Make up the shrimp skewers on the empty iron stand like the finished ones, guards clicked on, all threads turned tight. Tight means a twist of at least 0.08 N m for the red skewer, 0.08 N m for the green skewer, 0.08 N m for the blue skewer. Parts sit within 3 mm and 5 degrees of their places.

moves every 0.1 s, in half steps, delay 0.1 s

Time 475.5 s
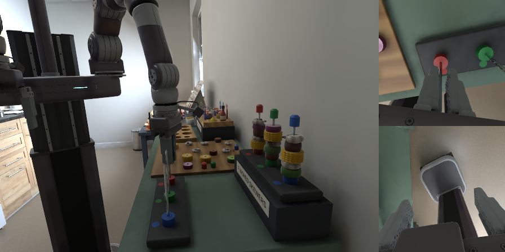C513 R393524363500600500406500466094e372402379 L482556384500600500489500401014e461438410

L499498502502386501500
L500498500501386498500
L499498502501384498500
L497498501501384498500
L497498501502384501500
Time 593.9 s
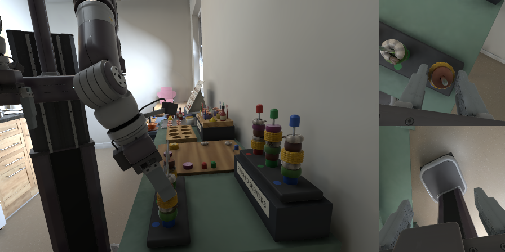C513 R393524363500600500406500466094e371403380 L485554343538592514534500406042e445456384

hold
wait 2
L487486499
L473472494
L452454498500498500500
L437446510500496500513
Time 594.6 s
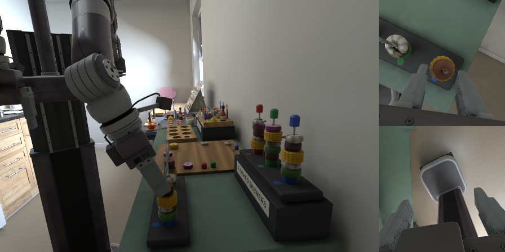C513 R393524363500600500406500466094e371403380 L481550342538592514534500406042e443453384

L433452542500492500500
L440466576502488501500
L454484599502488501500
L464496608502488501500
L472504615502486501500
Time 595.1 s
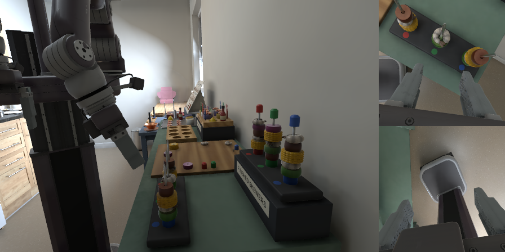C513 R393524363500600500406500466094e371403380 L466542360537592517542499409055e435433390

L477508614502486501500
Re499500502 L486510615502486501500e507474523
L492514616503486499500
L502518615502488501500
L511520614502488501500
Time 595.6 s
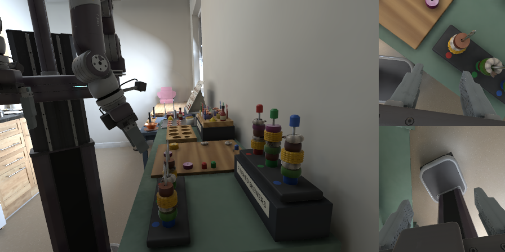C513 R393524363500600500406500466094e371403380 L464545389535592521553499415055e437427398

L514520611502486501500
L516522610502486501500
L516522610503488499500
L516522610503488499500
L516522610500488500500
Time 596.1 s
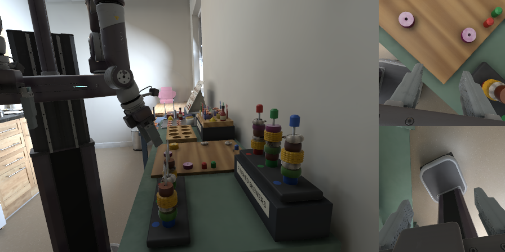C513 R393524363500600500406500466094e371403380 L468551414532592525561501421055e444429407

L515522607500488500500
L517522608501488498500
L518522606501488498500
L518522606501488498500
L516522605501488498500e538524581
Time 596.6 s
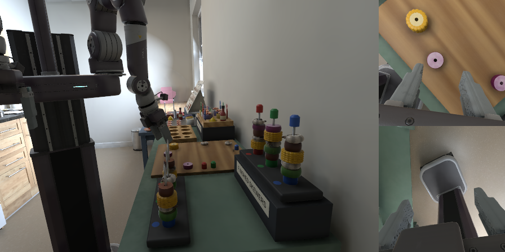C513 R393524363500600500406500466094e371403380 L474558445528592528570500429055e455436430

L515520602501488498500e550524577
L514518594501490498500e549522576
Re504500498 L511514571501492498500
L510510551501494498500
L506502528
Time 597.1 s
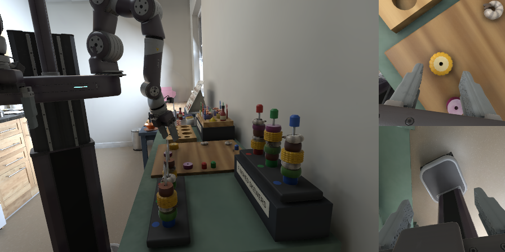C513 R393524363500600500406500466094e371403380 L478563465526592530575500434055e464441446

hold
hold
hold
hold
L497500501
L499502502
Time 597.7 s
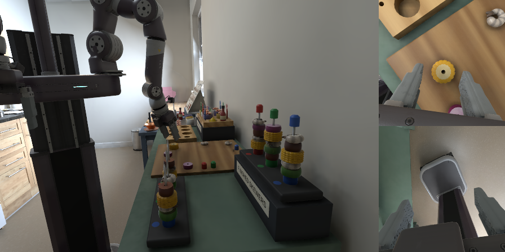C513 R393524363500600499406500466094e371403380 L478563468526591531576500435055e465441449

L506506502
L508512503
L506518502
L502526501e520528498
Re500500500 L502534501e524538496
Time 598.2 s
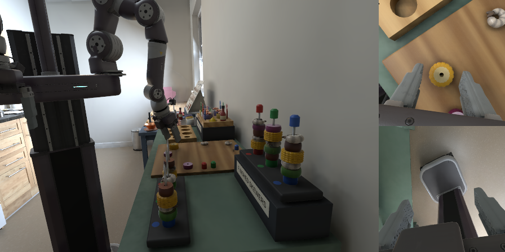C513 R393524363500600499406500466094e371403380 L480566468526591531576500435055e466444450

L500534500
L500526500
L497514501
L497504501
hold
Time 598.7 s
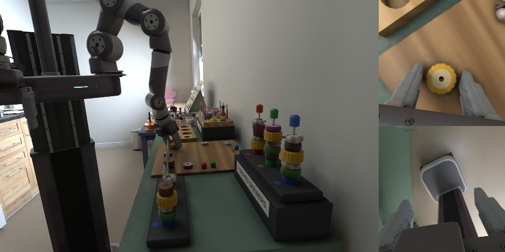C513 R393524363500600499406500466094e371403380 L480574468526591531576500435055e470452449

L497500501500500500481
hold
hold
L498498499
hold
hold
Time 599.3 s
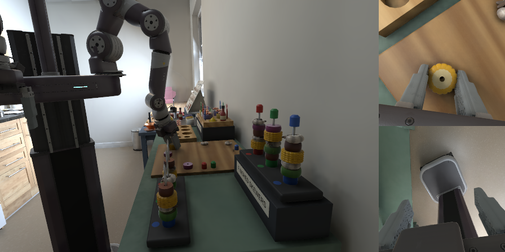C513 R393524363500600499406500466094e371403380 L480574468526591531576500435040e470452449

hold
hold
L497498501
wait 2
L495482490
L493466477498502499500
L491454451499508497500
L487448428501512498500
L484448409502514501500
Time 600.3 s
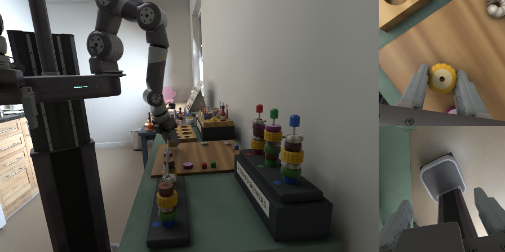C513 R393524363500600499406500466094e371403380 L479567461528591530574499432040e465444439

L482450401499514502500
L482456398500514500500
L481458396500514500500
L482460394499516502500
L483460392499516502500
